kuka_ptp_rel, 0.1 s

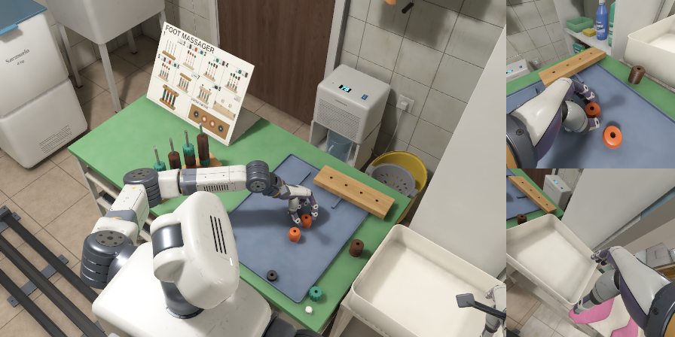R joints -33 69 76 117 86 -97 7, 354 -518 272, 0 0 -100, 100 0 0, 96, tips 15 -12 123, 21 106 124, 4 106 125, -13 107 122, -28 104 102. L joints 59 28 -71 93 65 -48 42, 561 -42 37, -23 -45 -87, -89 46 0, 29, tips 15 -23 125, 24 -65 126, 6 -69 126, -10 -40 66, -22 -39 59. Torso joints 673. Base. Camera -203 -269 1186, 57 31 -76, 48 -88 0

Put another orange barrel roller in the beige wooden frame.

L: PTP_REL {A1 0.74, A2 -0.03, A3 0.37, A4 0.49, A5 0.30, A6 -0.92, A7 0.50}
L: GRIP(12.3)
L: SET_thumb({thumb_x 0.1, thumb_y 1.0, thumb_z 0.1})
L: SET_middle({middle_x 0.0, middle_y -1.4, middle_z 0.1})
